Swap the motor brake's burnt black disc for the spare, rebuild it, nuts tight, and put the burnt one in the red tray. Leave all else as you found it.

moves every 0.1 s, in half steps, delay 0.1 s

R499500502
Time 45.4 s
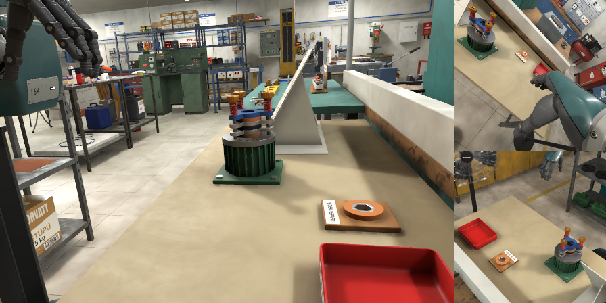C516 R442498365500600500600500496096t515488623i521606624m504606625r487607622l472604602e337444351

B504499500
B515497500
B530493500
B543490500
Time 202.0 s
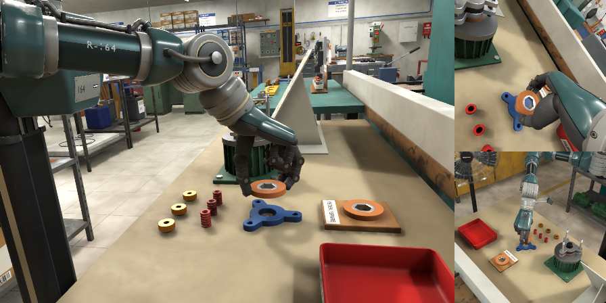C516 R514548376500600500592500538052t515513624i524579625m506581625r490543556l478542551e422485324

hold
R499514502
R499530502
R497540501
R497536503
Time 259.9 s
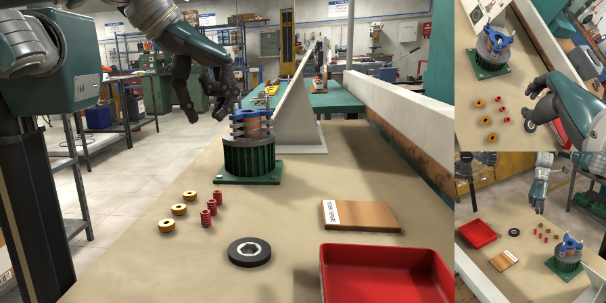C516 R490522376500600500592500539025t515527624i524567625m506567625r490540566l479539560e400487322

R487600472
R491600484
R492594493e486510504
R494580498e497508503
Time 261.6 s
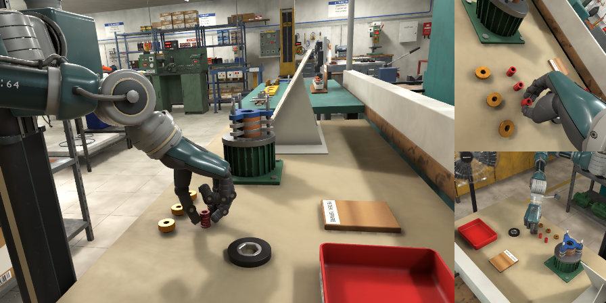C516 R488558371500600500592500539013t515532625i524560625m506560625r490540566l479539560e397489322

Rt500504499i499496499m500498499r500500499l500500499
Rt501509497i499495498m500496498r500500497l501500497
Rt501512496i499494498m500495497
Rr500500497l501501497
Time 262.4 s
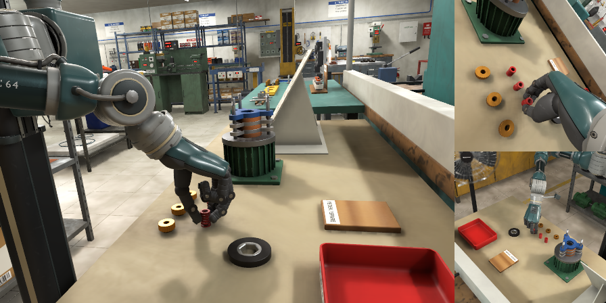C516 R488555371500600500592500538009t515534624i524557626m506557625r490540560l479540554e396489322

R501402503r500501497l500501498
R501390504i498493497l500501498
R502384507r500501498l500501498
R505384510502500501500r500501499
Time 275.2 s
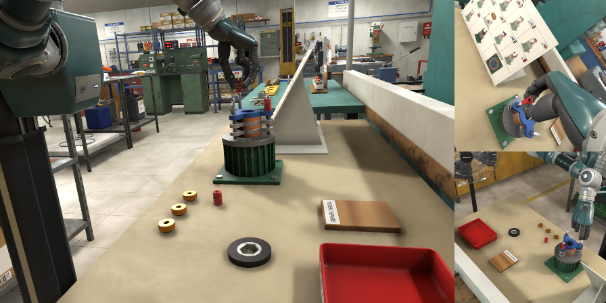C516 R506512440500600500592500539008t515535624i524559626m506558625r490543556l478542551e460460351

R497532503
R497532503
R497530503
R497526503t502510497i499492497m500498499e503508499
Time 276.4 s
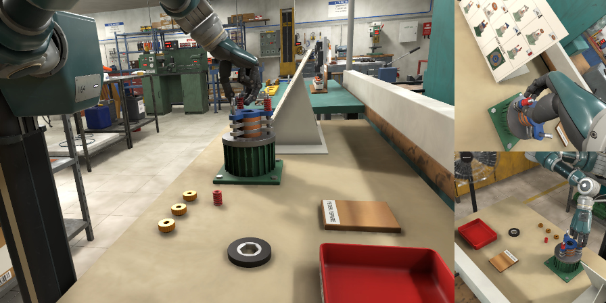C516 R507522440500600500593500537020t514529624i523565626m506564625r490542556l478541552e462464351

Rr500499504l501497504
R497496501m500501501r500498504l501498505
R497480501r500498503
R497460501m500501500r500499503
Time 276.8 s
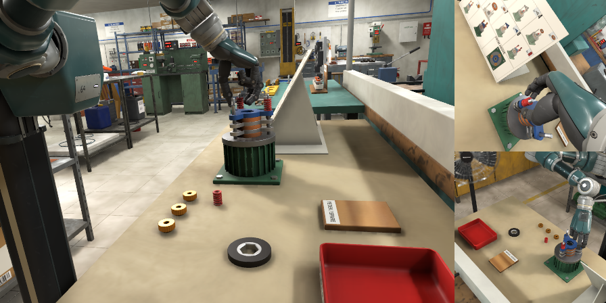C516 R506521440500600500593500537025t515526624i523567626m506567625r490540562l478539557e462463351

R499448504l501500502
R497448501r500501502
R493456483
R487466459e460494464
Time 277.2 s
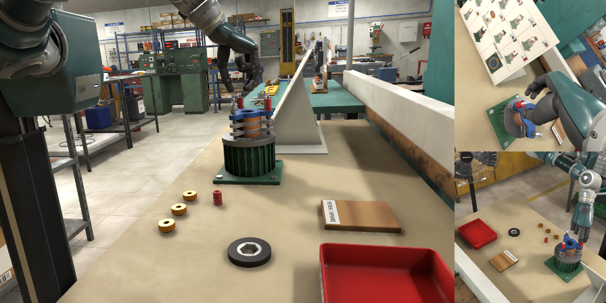C516 R506511440500600500593500538026t515527624i523567626m506568625r490540565l479539560e459460350

R478482431e437506444
R469496413
R467504401r500500501
R468506399
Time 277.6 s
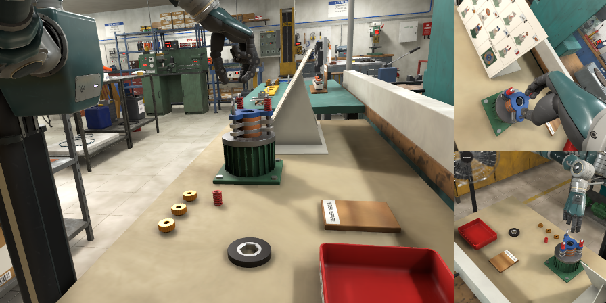C516 R502508424500600500593500537026t515527624i523567626m506568625r490540565l479539560e444464336

R467512401
R468520406499498502500
R471540413
R475564426
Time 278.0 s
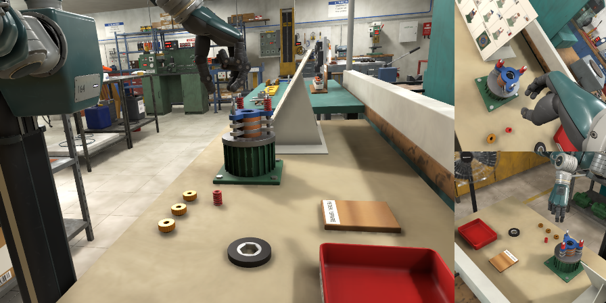C516 R496512403500600501592500538026t515526624i523567626m506568625r490540566l479539560e424475326

R481584445
R486594461498500499500
R489602477
R492604487
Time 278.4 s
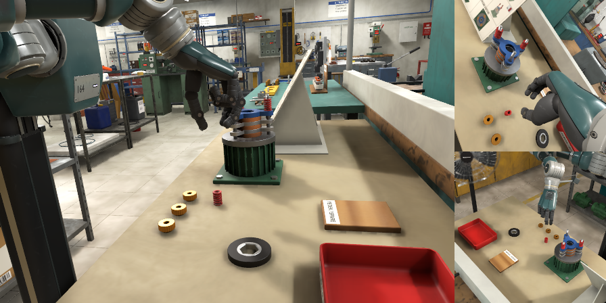C516 R493529392500600500592500538026t515527624i523567626m506568625r490540566l479539560e413483323

R494596494
R496580499
R497550501
R497522503
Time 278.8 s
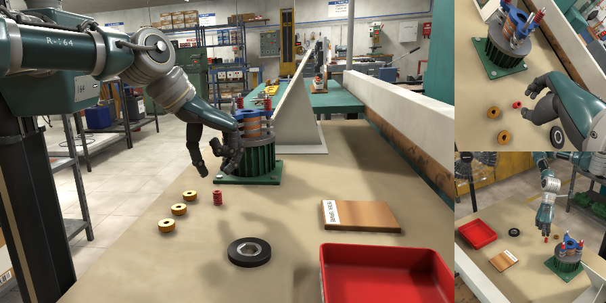C516 R492547391500600500592500538026t515527624i523567626m506568625r490540566l479539560e413486323

hold
hold
R499498502
hold
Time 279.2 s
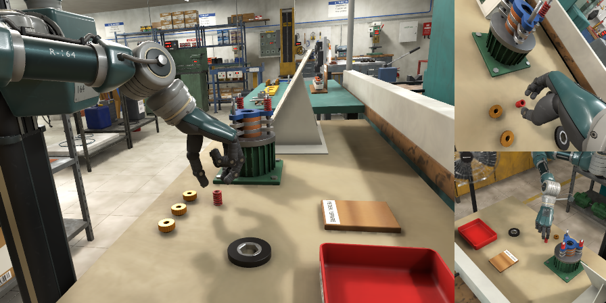C516 R492549391500600500592500538026t515527624i523567626m506568625r490540566l479539560e413487323

R499502502500498500500
R499518502
R499536502t500503500i500497500m500498500
R501540503t500508500i500494500m500492500
R499530502t500505500m500490500
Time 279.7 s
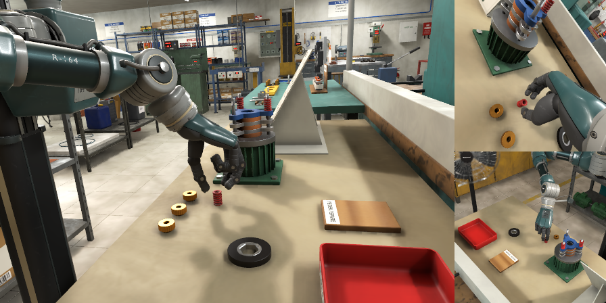C516 R493553391500600500592500539025t515527624i523567626m506567625r490540566l479539560e414487323

R499516504t500504500i500494500m500495500
Rt500504500i500494500m500496500
Re503492499
Rt500505498i500497498m500498499r500500499l500500499
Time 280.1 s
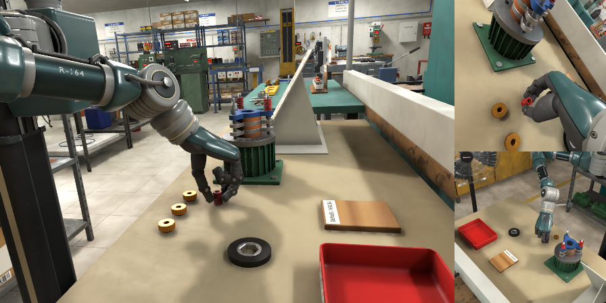C516 R493557391500600501592500539012t515533625i524560626m506559625r490540566l479539560e416488323

Rt501510496i499496497m500496497r500500497l500500497
R497500501t502514495i499494497m500494497l501500497
Rr500500497
Rt501508498i499495499m500497499r500500497l501501497
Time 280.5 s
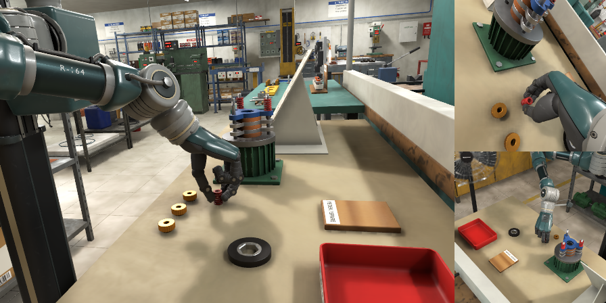C516 R493557391500600500592500539008t515535624i524560625m506557624r490540563l479539557e416487323

R499494502r500500497
R499468502i498494498r500500497l500500498
R499436502r500500497l500500498
R499410502
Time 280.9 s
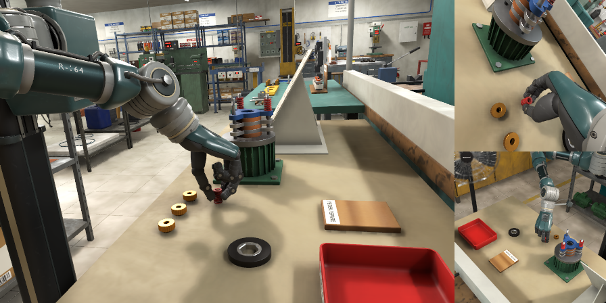C516 R493553391500600500592500539009t515534624i524560625m506557625r490540560l479540554e414486323

R499398502r500501498l500501498
R501392504
R502392507t502510497i499493498m500496499
R505394517t502512496m499496498r499501499l500501499
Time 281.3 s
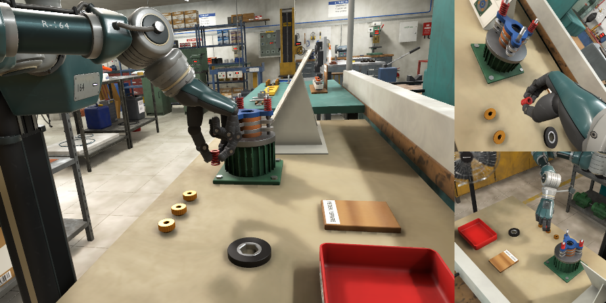C516 R493535391500600500592500539009t515534624i524560625m506557625r490540558l479540552e412484323

R509400529i499492498m499495498e531466507
R516414550r500501499l500501499e555456513
R524428570t501507498i499494498m500498499r500502499e573446522
R528452588
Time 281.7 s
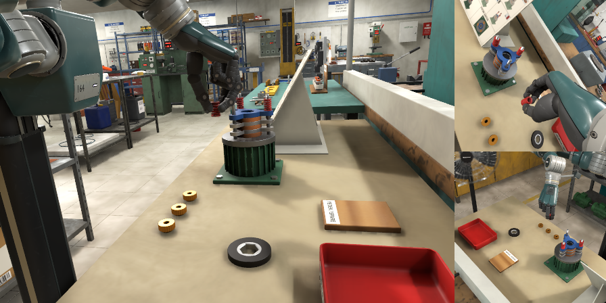C516 R495513398500600500592500539007t515535624i524560626m506556624r490541557l478542551e424474326

R530470595
R527486592
R523490578
R512496549
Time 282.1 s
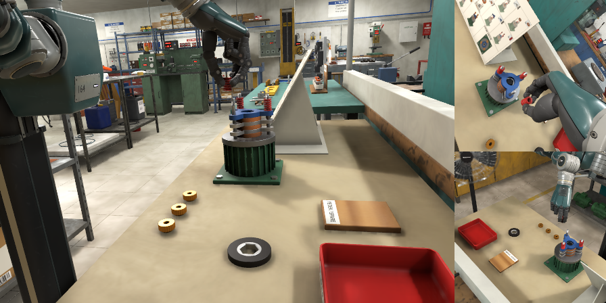C516 R501508416499600500592501539008t515535624i524560626m506556624r490543556l478542551e442465335

R505498523
hold
hold
hold
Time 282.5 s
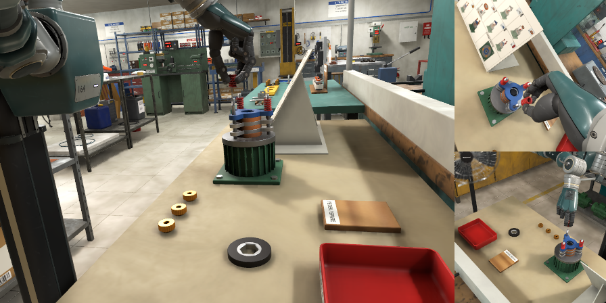C516 R502507421500600500592500539008t515535624i524560626m506556624r490543556l478542551e444464336

hold
R497514501e495502496
R497528501e497506497
R497524501i498493498m501499500
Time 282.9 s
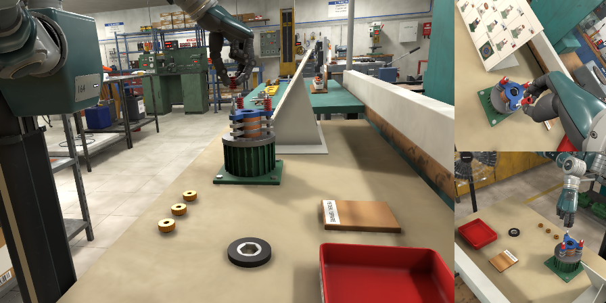C516 R502510421500600500592500539008t515535624i524560626m506556624r490543556l478542551e444465336

R497512503
R497504503
hold
hold
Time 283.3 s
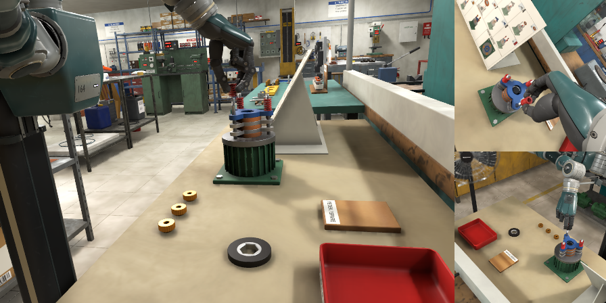C516 R502512421500600500592500539008t515535624i524560626m507557625r490543556l478542551e444465336

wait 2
R497502501
R497514501
R497526501
R499530502
R499530504
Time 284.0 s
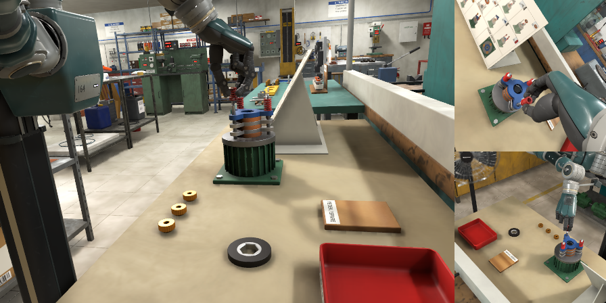C516 R502516420499600500592500539008t515535624i524560626m507557625r490543556l478542551e445467336

R497528503
R497526503t501506498i499494498
R497516501500502500500t500502500i500498500m500499500
R497506501500504500500t500499500i500501500m500501500
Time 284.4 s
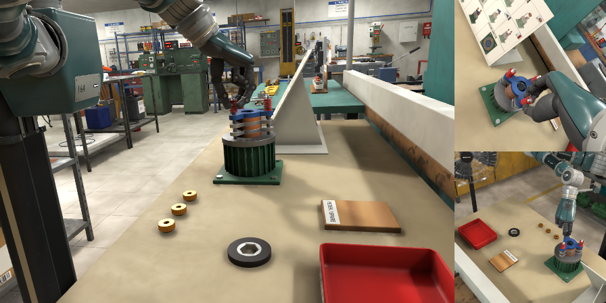C516 R502521421500600500592500539009t515534624i524560626m507557625r490543556l478542551e445470335

Rt500499500i500502500m500502500
Rt500499500i500502500m500503500
Rt500498500i500502500m500503500
Rt500495500i499505500m500507500r500499501l500499501
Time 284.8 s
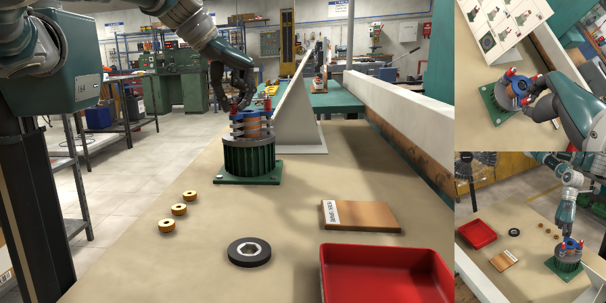C516 R502522420500600500593500537013t515533624i524562626m507559625r490543556l478542551e445470336

Rt500494500m500508500r500497503l500500503
Rt500496500r500498506l500499503
Rr500500505l501498506
R499494504t500499500r500500503
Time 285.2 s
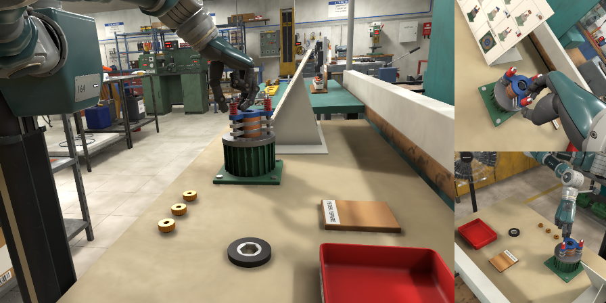C516 R502522420500600500593500537025t515527624i523567626m507567625r490540561l478541554e445470336

R499474504i500500499r500500502l500500503
R499450502r500500502l500500502
R499438502r500500502e489474500
R499440504r500500502e492472504
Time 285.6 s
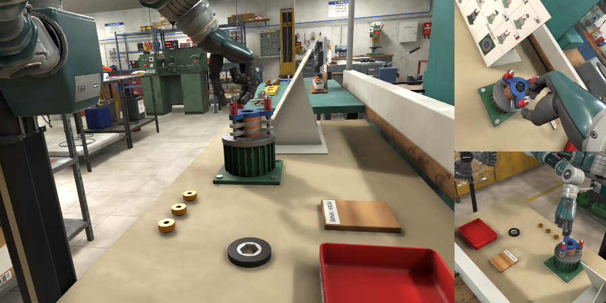C516 R502515420500600500593500537025t515526624i523567625m507567625r490541564l478539559e444466336

R499460504r500500502
R497482501
hold
R499498502
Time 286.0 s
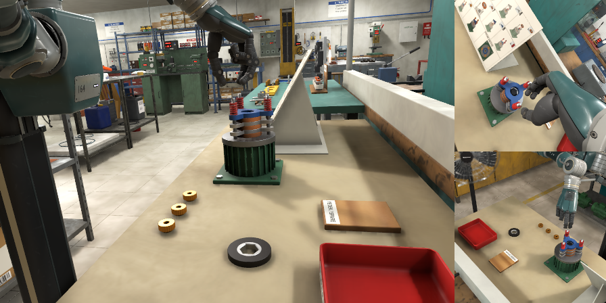C516 R502508420500600500593500537026t515526624i523567625m507567625r490540566l478539559e444464336

R499498504
hold
hold
Rt500496501i500506502m499496498
Rt500484502i498519503m499484486
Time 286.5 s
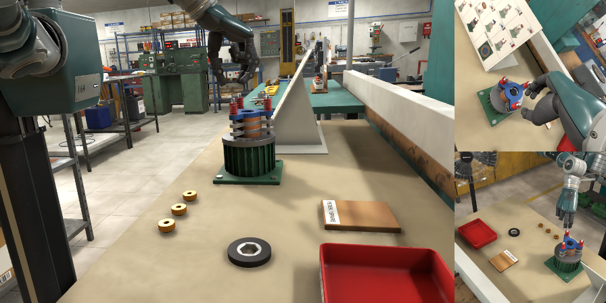C516 R502508421500600500593500537026t515526624i523567625m507567625r490540566l478539559e444464336

Rt500471501i495530500m499477469
Rt500468498i493530497m500482457
Rt500477497i494519496m501494467
Rm501500484
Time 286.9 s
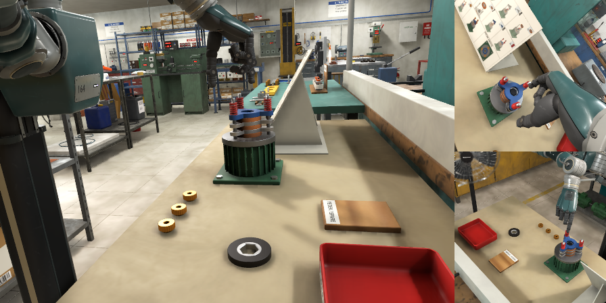C516 R502508421500600500593500537062t515495625i517601625m505543584r490540566l478539559e444464336

Rm500501495
Rm500500498
R494500498t500502501i500498501
R478500471500494500500t500508502i500492502
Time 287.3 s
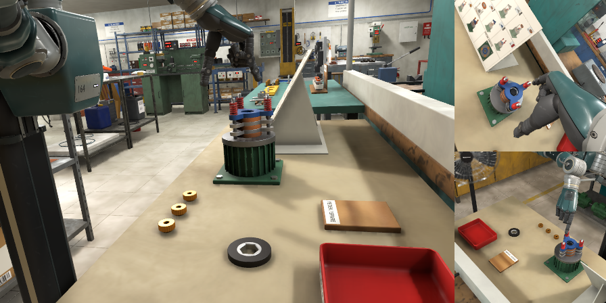C516 R502508420500600500593500537072t515488623i515606624m506544575r490540566l478539559e444464336

R460502439500490500500t500511501i500489501
R446502413501488498500t500513500i500488500
R440504405500486500500t500509500i499489493
R440508405499484502500i500487486
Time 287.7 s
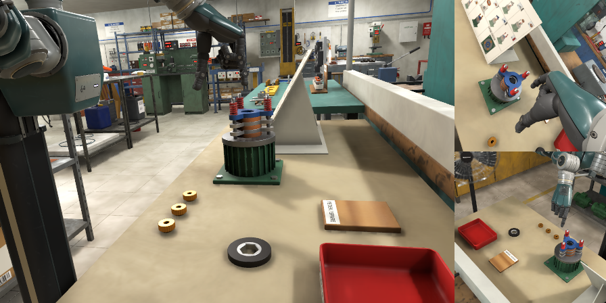C516 R495509407501600501590499544050t515502626i515591625m506544574r490540566l478539559e424474326

R442512405499484502500t500501497i501488484
R442522405500484500500t500506492i501490489
R443536410500484500500t501511484i501497496
R447556417497484501500t501510484i501497499
